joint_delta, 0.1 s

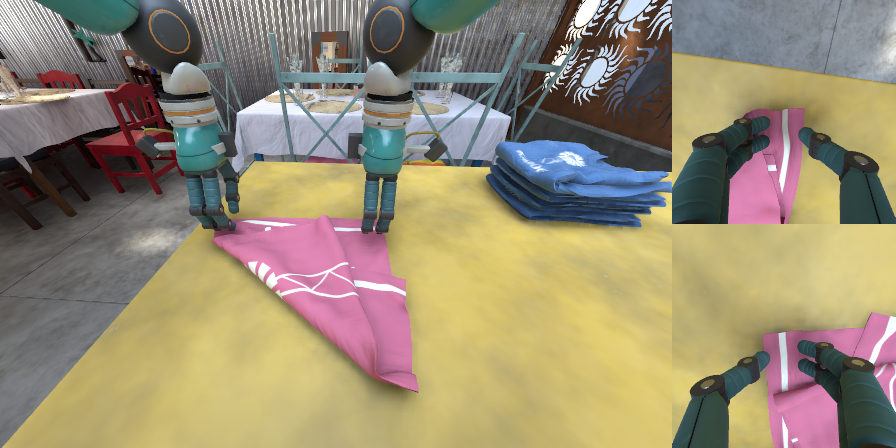R joints 104 30 -115 78 -68 53 61, 497 -60 832, 0 2 -100, -100 4 0, 30, tips 0 -24 146, 12 23 147, -12 23 147. L joints 100 46 -115 83 -72 54 50, 506 184 831, -1 0 -100, 100 2 -1, 31, tips 0 25 145, 12 -23 147, -12 -23 146. Torso joints 485. Base. Head 0 38. Camera 194 0 1053, 79 0 -62, 0 -100 0

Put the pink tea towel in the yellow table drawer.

R492494497494495493501499t500500500i500500500m500500500 L492494499493497494499501t500500500i500500500m500500500 B500500500 E500499
